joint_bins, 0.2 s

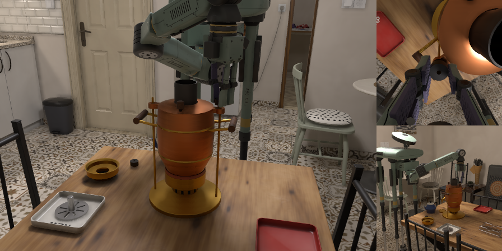R joints 33 112 -70 82 -70 111 -88, 730 109 298, 0 0 -100, -58 -82 0, 26. Torso joints 598. Base. Camera 1523 215 522, -91 -22 -35, -23 97 1

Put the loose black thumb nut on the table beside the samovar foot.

127 126 129 128 126 130 41 39 128 128 128 128
